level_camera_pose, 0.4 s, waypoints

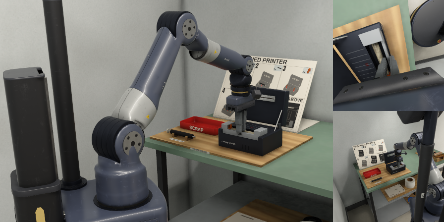R 235 512 1614, -1 100 0, -68 -1 -73, 11. Base. Camera 608, -1 26 97, 100 5 0
R559628654499600500432499427011 B500500500

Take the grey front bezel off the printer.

R559631654499600500432500427011
